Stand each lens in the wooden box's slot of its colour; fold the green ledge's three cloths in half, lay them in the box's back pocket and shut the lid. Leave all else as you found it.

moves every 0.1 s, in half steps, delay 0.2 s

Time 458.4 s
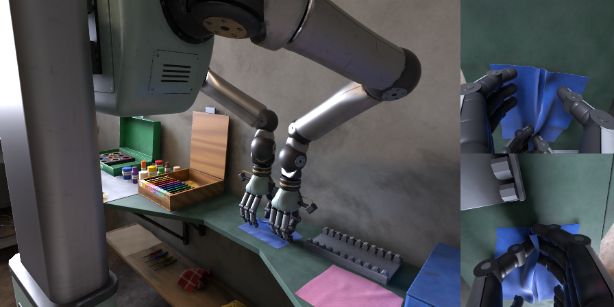C514 R548610448498600499424497436000t500487643i523503645m500504645r477501645e582495399 L530607473499600499577501564057t500538645i523464647m500464647r477464647e474495499

hold
hold
Ri500499500
hold
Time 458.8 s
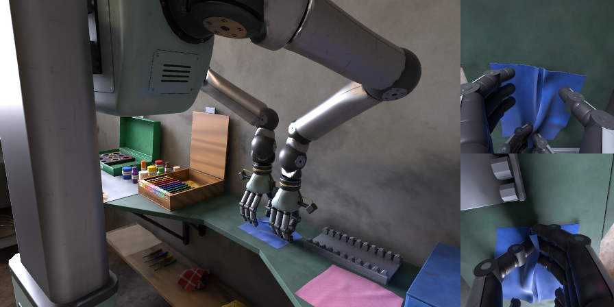C514 R548610448498600499423497436000t500487643i523503645m500504645r477500645e581495399 L531606473499600499577501564060t500540645i523462647m500462647r477462647e474494499

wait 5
R498498500
R498496500
R500490500t500504499
R500486500 L498498500
R498482500
R498478500i500499500m500495499
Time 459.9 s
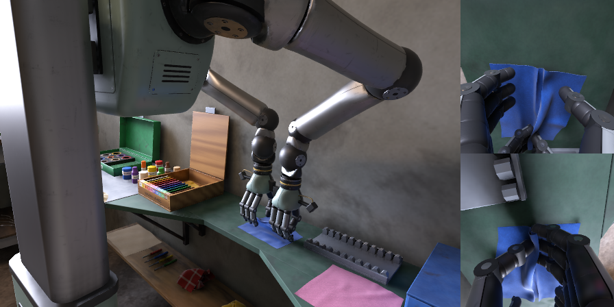C514 R548609449498600499423498436000t500487643i523502645m500504646r477500645e582495399 L531606473499600499577501564060t500540645i523462647m500462647r477462647e474494499

R500476502
R500476502r500499500
R500478502t500504499
R500480502
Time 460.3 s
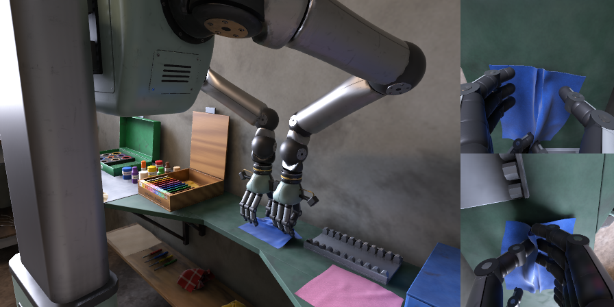C514 R549604449498600499424498436000t500487643i523502645m500504647r477500645e583492398 L531606474499600499577501564060t500540645i523462647m500462647r477462647e474494499

R498484500i500499500
R498488500t500505499m500494498r500499500
hold
Rt500505498
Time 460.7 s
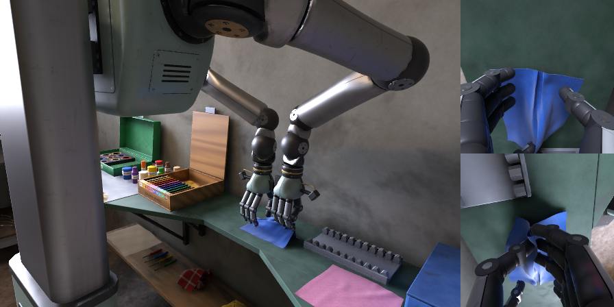C514 R549601449498600499423498436000t500488643i523501645m500504647r477499645e584490398 L531606474499600499577501564060t500540645i523462647m500462647r477462647e474494499

Ri500499500m500493497r500499500
Rt500505498
Rr500499500
L498500498
Ri500499500r500499500 L499504496
L501506496498502500500
L503508495498504500500
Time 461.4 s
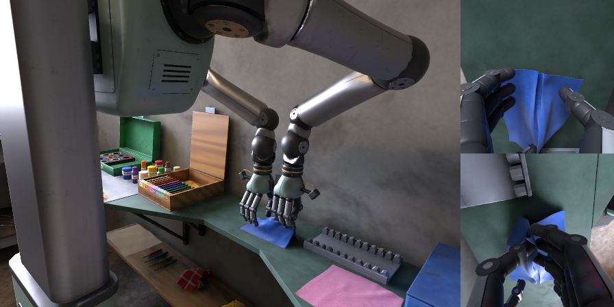C514 R549600449498600499423498436000t500488644i523500645m500504647r477498645e584490398 L531606473499600499577501564060t500540645i523462647m500462647r477462647e474494499

Rt500506498 L501506496498504500500
Rm500492497 L500504498
L500502498500502500500
Rr500499500 L498500498
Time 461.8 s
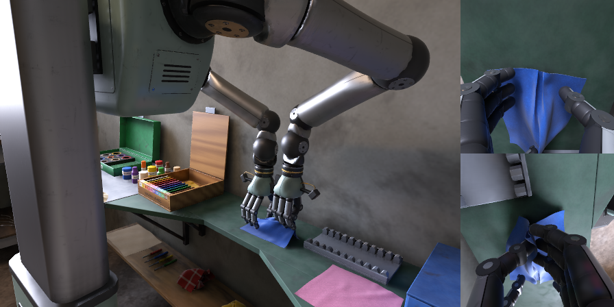C514 R549600449498600499423498436000t500488644i523499645m500504647r477498645e584490398 L532608473499600498578502563060t500540645i523462647m500462647r477462647e475495497

hold
Ri500499500
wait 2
L498500498
L498504498
L498506498
